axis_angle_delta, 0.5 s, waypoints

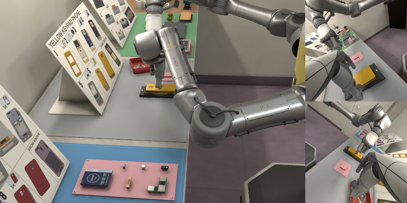R 650 -162 85, -1 0 -100, 0 100 0, 15, tips 16 29 122, 18 73 123, 7 47 80, -11 43 71. L 617 27 49, -7 -3 -100, -2 100 -3, 34, tips 14 -16 125, 16 -86 127, 7 -47 79, -11 -44 71. Base. Camera 467 1250 740, 13 -84 -53, -99 -13 -4

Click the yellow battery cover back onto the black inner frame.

right position: 0.0 0.0 0.0; thumb: 0.0 0.0 0.0; index: 0.0 0.0 0.0; middle: 0.0 0.0 -0.1; ring: 0.0 0.0 0.0
left position: -2.9 6.7 7.0; rotation: 0.28 0.88 0.39 0.1; gripper: 3.8; thumb: 0.0 0.3 0.2; index: 0.0 -0.2 0.2; middle: 0.0 0.0 0.0; ring: 0.0 0.0 0.1
base: 0.0 0.0 0.0
